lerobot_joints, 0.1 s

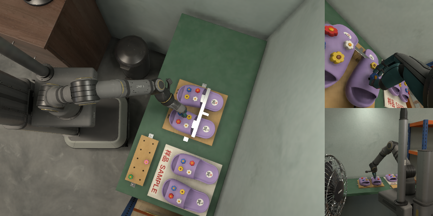R joints 6 40 17 99 -95 44 114, 601 -32 98, 15 -23 -96, 80 -55 25, 17, tips 12 20 105, 18 49 106, 4 51 105. Torso joints 538. Base. Camera 510 -187 1236, 0 15 -99, 100 0 0
{"j1.pos": 6.4, "j2.pos": 40.5, "j3.pos": 17.4, "j4.pos": 98.6, "j5.pos": -95.3, "j6.pos": 43.6, "j7.pos": 113.8, "grip.pos": 21, "thumb_x.pos": 12.4, "thumb_y.pos": 20.2, "thumb_z.pos": 104.8, "index_x.pos": 18.3, "index_y.pos": 49.2, "index_z.pos": 106.2, "middle_x.pos": 3.9, "middle_y.pos": 50.6, "middle_z.pos": 105.3, "t1.pos": 538.0, "forward.pos": 0.0, "left.pos": 0.0, "turn_left.pos": 0.0}

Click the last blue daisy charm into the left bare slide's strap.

{"j1.pos": 5.9, "j2.pos": 42.9, "j3.pos": 16.9, "j4.pos": 96.6, "j5.pos": -95.2, "j6.pos": 44.9, "j7.pos": 116.3, "grip.pos": 3, "thumb_x.pos": 13.4, "thumb_y.pos": 29.4, "thumb_z.pos": 103.4, "index_x.pos": 17.6, "index_y.pos": 41.7, "index_z.pos": 103.5, "middle_x.pos": 3.5, "middle_y.pos": 47.7, "middle_z.pos": 103.7, "t1.pos": 538.0, "forward.pos": 0.0, "left.pos": 0.0, "turn_left.pos": 0.0}
